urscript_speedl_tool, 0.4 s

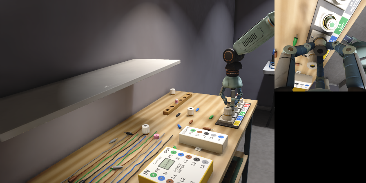R 454 430 1021, 0 100 0, 71 0 -70, 30, tips 0 -23 146, 20 11 146, -20 11 146. Base. Camera 514, -3 30 95, 100 9 0

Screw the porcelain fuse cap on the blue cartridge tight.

speedl(in_tool([0.000, 0.000, 0.001, 0.00, 0.00, -0.44]), a=5)
rq_move(185)
set_thumb([0.000, -0.037, 0.011])
set_index([0.036, 0.020, 0.014])
set_middle([-0.040, 0.025, 0.015])
set_base([0.000, 0.000, 0.000])
